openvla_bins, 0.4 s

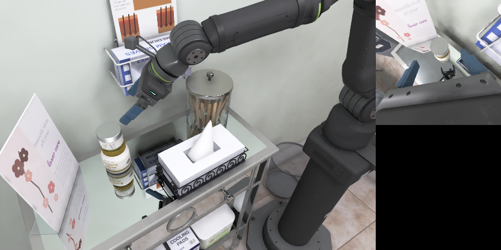R -145 -51 687, -67 53 52, 1 -69 72, 100. Camera 683, 1 -72 -70

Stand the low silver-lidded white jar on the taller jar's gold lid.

done
